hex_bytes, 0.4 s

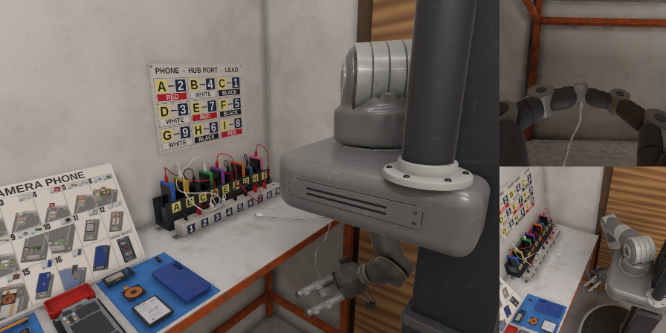R 221 687 899, -56 61 56, -72 -2 -69, 8, tips 0 -19 158, 30 126 155, 0 13 160, -30 126 156. Base. Camera 1267, -1 27 96, 100 4 0

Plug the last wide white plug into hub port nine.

82962E833800800800FFF800800800800800800800800800800800800800800800
